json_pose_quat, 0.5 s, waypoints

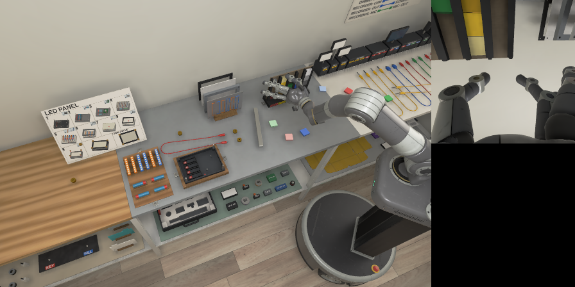R 697 -304 231, 78 -62 -3, 62 78 6, 55, tips 0 -40 176, 30 120 161, 0 38 179, -30 119 162. Base. Camera 571 852 1334, 22 -50 -84, -92 -40 0
{"arm": {"position": [0.697, -0.304, 0.231], "rotation": [0.662, 0.257, 0.672, -0.209], "gripper": 0.055, "thumb": [0.000, -0.040, 0.176], "index": [0.030, 0.120, 0.161], "middle": [0.000, 0.038, 0.179], "ring": [-0.030, 0.119, 0.162]}, "base": [0.000, 0.000, 0.000]}

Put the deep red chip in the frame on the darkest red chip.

{"arm": {"position": [0.615, -0.257, 0.283], "rotation": [0.556, 0.047, 0.820, -0.127], "gripper": 0.057, "thumb": [0.000, -0.041, 0.176], "index": [0.030, 0.126, 0.155], "middle": [0.000, 0.039, 0.178], "ring": [-0.030, 0.124, 0.158]}}
